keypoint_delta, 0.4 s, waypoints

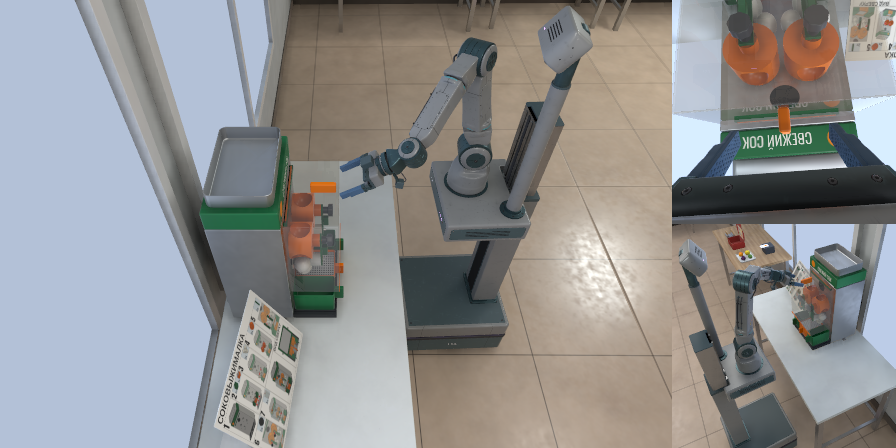R 15 1028 1060, -87 50 1, -1 0 -100, 106. Base. Camera 1547, -1 76 65, 100 1 0

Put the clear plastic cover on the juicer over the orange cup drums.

R567472498501501505501502496 B500500500
